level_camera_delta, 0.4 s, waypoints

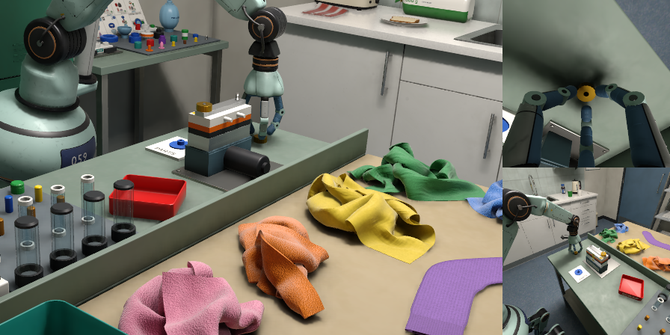R 58 542 1653, 1 100 -1, 90 -1 -44, 32, tips 0 -25 146, 22 12 146, -20 12 146. Base. Camera 570, 2 36 93, 100 -6 0

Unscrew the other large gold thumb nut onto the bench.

R488419480501582500507t500498500i502502500m497502500 B500500500
